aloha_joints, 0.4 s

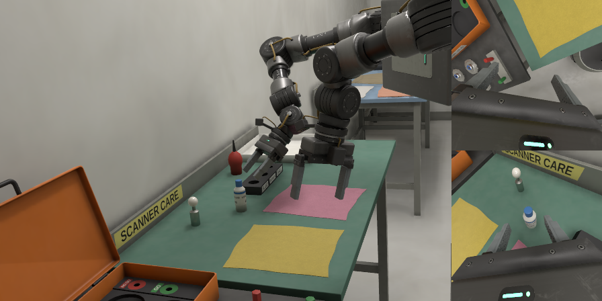R joints 81 35 -123 114 -13 -60 -61, 570 -180 122, 74 15 -66, 23 -97 4, 69. L joints 103 45 -116 115 -65 -12 83, 526 309 211, 26 0 -97, -93 -26 -25, 110. Torso joints 866. Base. Camera 874 1342 625, -14 -95 -27, -98 18 -10
[1.804, 0.782, -2.033, 2.002, -1.134, -0.215, 1.443, 1.00, 1.407, 0.617, -2.149, 1.985, -0.229, -1.047, -1.061, 0.63, 0.866, 0.000, 0.000, 0.000]

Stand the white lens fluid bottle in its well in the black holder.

[1.804, 0.782, -2.032, 2.002, -1.135, -0.215, 1.444, 1.00, 1.398, 0.629, -2.172, 1.971, -0.122, -1.033, -1.103, 0.63, 0.867, 0.000, 0.000, 0.000]
